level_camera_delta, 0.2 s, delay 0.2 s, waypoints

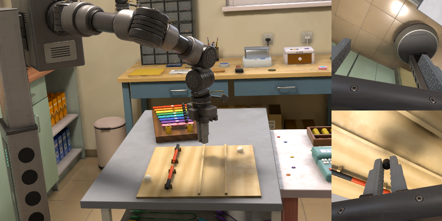R 92 534 1520, 0 100 0, 56 -1 -83, 12. L -217 257 2341, 0 100 0, 13 0 -99, 110. Base. Camera 1413, -2 27 96, 100 7 0

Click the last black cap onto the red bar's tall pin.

R490493607500499500488 L500501500 B500500500
